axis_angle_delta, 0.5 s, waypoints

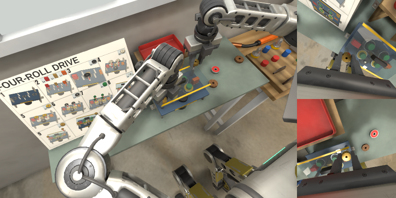R 481 -81 144, 0 0 -100, -21 -98 0, 26. L 416 112 130, 1 0 -100, 25 -97 0, 26. Camera 211 267 624, 42 -20 -89, -51 -86 -4

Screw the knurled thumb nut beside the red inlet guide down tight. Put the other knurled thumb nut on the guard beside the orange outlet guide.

right position: 0.0 0.1 -0.4; rotation: 0.52 -0.16 0.84 0.8; gripper: 0.0
left position: 0.0 0.0 0.0; rotation: 0.89 0.46 0.05 0.1; gripper: 0.0
